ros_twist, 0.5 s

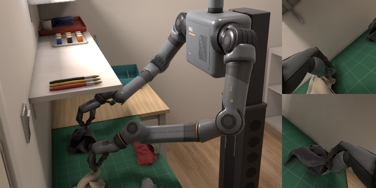R 630 -206 868, 24 0 -97, 97 2 24, 0, tips 18 45 121, 25 58 124, 6 54 122, -13 53 121. L 636 135 859, 36 -7 -93, -92 15 -37, 0, tips 15 -39 125, 24 -51 125, 6 -51 126, -13 -47 121. Base. Camera 732 1206 1581, -25 -89 -38, -95 29 -6

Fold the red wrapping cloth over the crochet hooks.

right_twist: {linear: {x: -0.069, y: -0.109, z: -0.009}, angular: {x: 0.00, y: 0.00, z: 0.05}}
right_gripper: {position: 0.000}
right_thumb: {thumb_x: 0.000, thumb_y: 0.000, thumb_z: 0.000}
right_index: {index_x: 0.000, index_y: 0.000, index_z: 0.000}
right_middle: {middle_x: 0.000, middle_y: 0.000, middle_z: 0.000}
right_ring: {ring_x: 0.000, ring_y: 0.000, ring_z: 0.000}
left_twist: {linear: {x: -0.048, y: -0.005, z: 0.000}, angular: {x: -0.01, y: -0.03, z: -0.33}}
left_gripper: {position: 0.000}
left_thumb: {thumb_x: 0.000, thumb_y: 0.000, thumb_z: 0.000}
left_index: {index_x: 0.000, index_y: 0.000, index_z: 0.000}
left_middle: {middle_x: 0.000, middle_y: 0.000, middle_z: 0.000}
left_ring: {ring_x: 0.000, ring_y: 0.000, ring_z: 0.000}
cmd_vel: {linear: {x: 0.000, y: 0.000}, angular: {z: 0.000}}
